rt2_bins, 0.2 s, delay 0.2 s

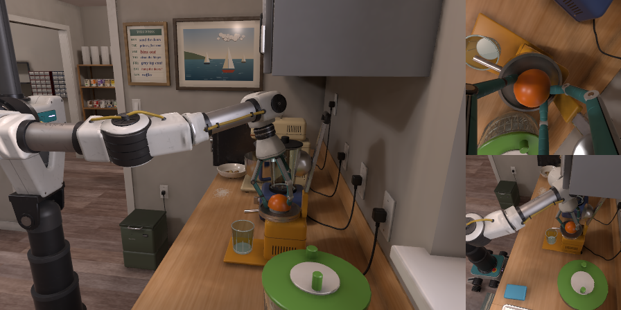R 770 16 192, 31 -1 -95, 95 -7 31, 44, tips 0 -55 201, 12 8 200, -13 9 200. Camera 689 -831 571, -9 96 -27, 100 9 0

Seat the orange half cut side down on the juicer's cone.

0 126 128 132 128 128 128 184 128 126 128 130 129 127 127 129 127
